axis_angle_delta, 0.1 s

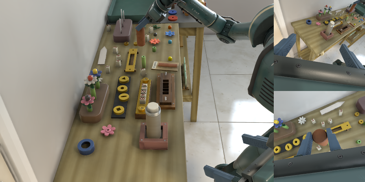R 531 -460 232, 70 -10 -71, -15 -99 0, 35. L 265 314 335, 65 -64 -41, -70 -72 2, 110. Base. Camera 377 740 839, 12 -77 -62, -99 -11 -6

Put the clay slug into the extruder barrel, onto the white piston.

right position: -0.5 5.3 1.5; rotation: 0.07 -0.02 1.00 6.3; gripper: 3.3
left position: 0.0 0.0 0.0
base: 0.0 0.0 0.0
